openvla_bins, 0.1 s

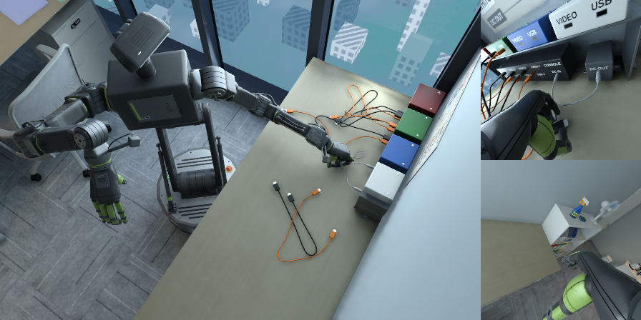R -331 114 1094, 8 44 89, 10 89 -45, 96, tips 15 -12 123, 21 106 124, 4 106 125, -13 107 122, -28 104 102. L 416 26 1640, 10 63 77, -99 14 2, 15, tips 17 -26 106, 17 -68 108, 7 -43 74, -10 -40 66, -21 -39 60. Base. Camera 1526, -8 -44 -89

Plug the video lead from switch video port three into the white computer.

128 128 128 128 128 128 255 128 128 128 128 128 128 128 128 128 128 128 128 128 128 128 128 129 130 128 128 128 40 128 128 128 128 128 128 128 128 128 128 128 128 128 128 128 128 128 128
